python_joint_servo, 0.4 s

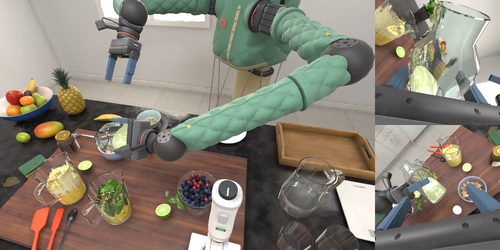R joints 96 5 -84 83 -116 67 -110, 873 311 404, 55 39 -74, 31 -92 -25, 110. L joints 103 61 -121 83 13 37 -53, 946 423 279, 54 -81 -21, -41 -48 78, 83. Torso joints 791. Camera 968 926 718, -37 -64 -67, -86 51 -2
right.servo_j([1.678, 0.091, -1.469, 1.456, -2.022, 1.161, -1.917])
right.gripper.move(0.110)
left.servo_j([1.796, 1.068, -2.107, 1.444, 0.228, 0.642, -0.916])
left.gripper.move(0.083)
torso.move(0.791)

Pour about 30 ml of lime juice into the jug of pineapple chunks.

right.servo_j([1.677, 0.092, -1.469, 1.457, -2.023, 1.161, -1.917])
left.servo_j([1.876, 1.175, -2.149, 1.635, 0.078, 0.514, -1.080])
left.gripper.move(0.073)
torso.move(0.793)
